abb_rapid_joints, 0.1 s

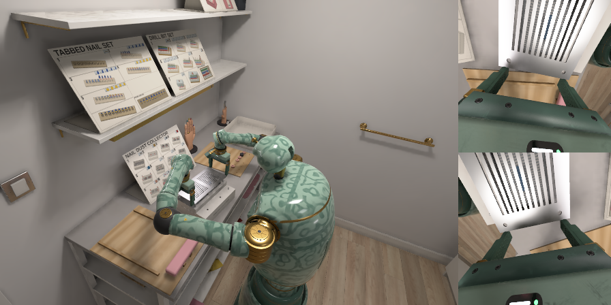R joints 88 49 -62 112 138 -137 30, 488 -235 133, 1 1 -100, 99 -14 1, 100. L joints 104 18 -82 89 131 -121 14, 529 52 133, 0 0 -100, -99 14 0, 101. Torso joints 221. Base. Camera 12 754 971, 33 -77 -55, -90 -43 7
T_ROB_R: MoveAbsJ [88.0,49.0,-62.3,112.1,138.0,-137.2,30.2], vmax, fine, tool0;
T_ROB_R: g_MoveTo 99.6;
T_ROB_L: MoveAbsJ [103.6,18.4,-82.4,89.4,131.4,-120.7,14.0], vmax, fine, tool0;
T_ROB_L: g_MoveTo 100.8;
Set_torso [221.1];
Set_base [0.0,0.0,0.0];

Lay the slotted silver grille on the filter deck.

T_ROB_R: MoveAbsJ [85.8,48.3,-61.3,112.3,136.3,-135.4,29.2], vmax, fine, tool0;
T_ROB_L: MoveAbsJ [102.0,18.8,-81.8,90.9,129.3,-118.7,14.1], vmax, fine, tool0;
T_ROB_L: g_MoveTo 100.5;
Set_base [0.0,0.1,0.0];
